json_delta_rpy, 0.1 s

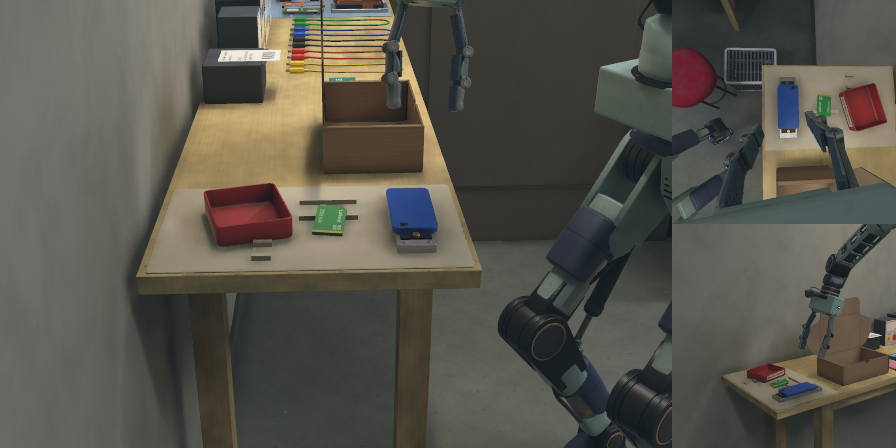R 502 -26 162, 22 27 -94, 95 -28 14, 74. Camera 1170 873 524, -45 -77 -44, -86 51 -1

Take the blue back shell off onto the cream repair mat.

{"arm": {"position": {"x": 3.1, "y": -5.0, "z": -2.1}, "rotation": {"roll": 2.5, "pitch": 2.0, "yaw": -3.9}}}
